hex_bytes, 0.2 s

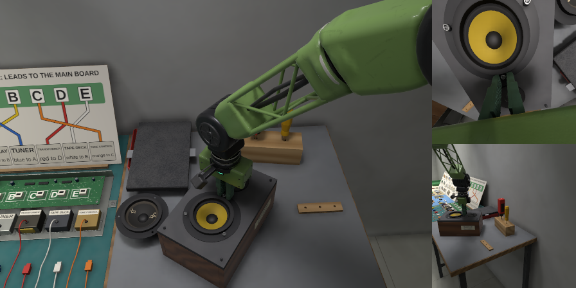R 8 720 512, 0 100 -1, -86 0 51, 13. Base. Camera 840, -2 72 69, 100 2 0

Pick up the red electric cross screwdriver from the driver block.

7F58027B38227E381EC83800800800
